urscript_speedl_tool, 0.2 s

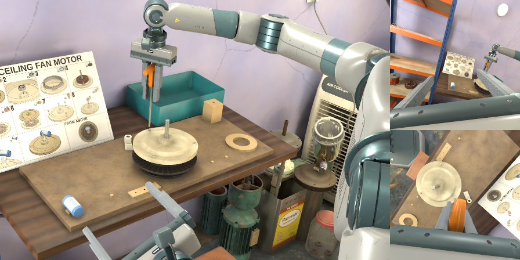R -65 701 1454, 0 100 0, -93 0 37, 23. L -74 613 774, -54 8 84, 74 -43 51, 128. Base. Camera 920, 5 48 87, 100 -10 0

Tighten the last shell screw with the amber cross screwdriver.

speedl(in_tool([0.002, -0.009, -0.002, 0.00, 0.00, -2.01]), a=5) # right
rq_move(235) # right
speedl(in_tool([0.000, 0.000, 0.000, 0.00, 0.00, 0.00]), a=5) # left
rq_move(0) # left
set_base([0.000, 0.000, 0.00])
